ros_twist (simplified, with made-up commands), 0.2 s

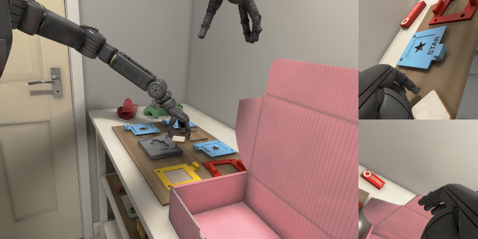R 575 8 1271, 0 0 -100, 100 0 0, 81, tips 13 -10 103, 18 89 104, 3 90 105, -11 90 102, -24 88 86. L 565 390 894, 0 0 -100, -97 26 0, 41, tips 13 -3 105, 13 -76 106, 6 -37 62, -8 -34 55, -18 -33 50. Base. Camera 405 -477 1262, 17 93 -33, 99 -15 7

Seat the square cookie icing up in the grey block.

right_twist: {linear: {x: 0.000, y: 0.000, z: 0.000}, angular: {x: 0.00, y: 0.00, z: 0.00}}
right_gripper: {position: 0.081}
right_thumb: {thumb_x: 0.000, thumb_y: 0.000, thumb_z: 0.000}
right_index: {index_x: 0.000, index_y: 0.000, index_z: 0.000}
right_middle: {middle_x: 0.000, middle_y: 0.000, middle_z: 0.000}
right_ring: {ring_x: 0.000, ring_y: 0.000, ring_z: 0.000}
right_little: {little_x: 0.000, little_y: 0.000, little_z: 0.000}
left_twist: {linear: {x: 0.002, y: 0.001, z: -0.024}, angular: {x: 0.00, y: 0.00, z: 0.00}}
left_gripper: {position: 0.041}
left_thumb: {thumb_x: 0.000, thumb_y: 0.000, thumb_z: 0.000}
left_index: {index_x: 0.000, index_y: 0.000, index_z: 0.000}
left_middle: {middle_x: 0.000, middle_y: 0.000, middle_z: 0.000}
left_ring: {ring_x: 0.000, ring_y: 0.000, ring_z: 0.000}
left_little: {little_x: 0.000, little_y: 0.000, little_z: 0.000}
cmd_vel: {linear: {x: 0.000, y: 0.000}, angular: {z: 0.00}}
